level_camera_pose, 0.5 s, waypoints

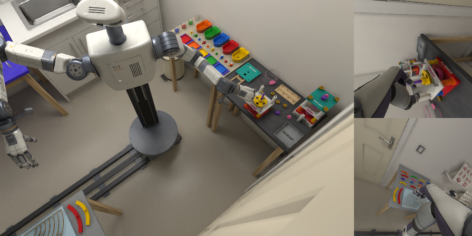R -672 872 313, 0 100 0, 30 0 -95, 96, tips 15 -12 123, 21 106 124, 4 106 125, -13 107 122, -28 104 102. L 386 1124 743, 60 61 52, -67 4 74, 5, tips 16 -31 124, 16 -58 126, 7 -45 62, -10 -43 56, -22 -41 51. Base. Camera 1276, -5 88 47, 100 6 0
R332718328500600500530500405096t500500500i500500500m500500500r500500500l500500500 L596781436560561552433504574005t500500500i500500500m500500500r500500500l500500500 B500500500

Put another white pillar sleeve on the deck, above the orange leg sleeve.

L596785436560561552433504574009t500503500i500496500r500501500l501501501
